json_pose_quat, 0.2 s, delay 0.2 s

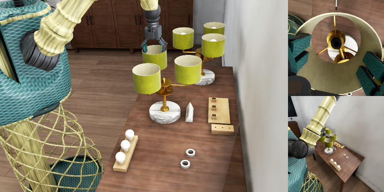R 648 -139 340, 0 0 -100, 72 -70 0, 98. Base. Camera 0 -1370 937, 35 77 -53, 89 -46 -7
{"arm": {"position": [0.648, -0.139, 0.340], "rotation": [0.001, 0.921, 0.390, -0.001], "gripper": 0.098}, "base": [0.000, 0.000, 0.000]}

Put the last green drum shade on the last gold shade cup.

{"arm": {"position": [0.648, -0.139, 0.330], "gripper": 0.099}}
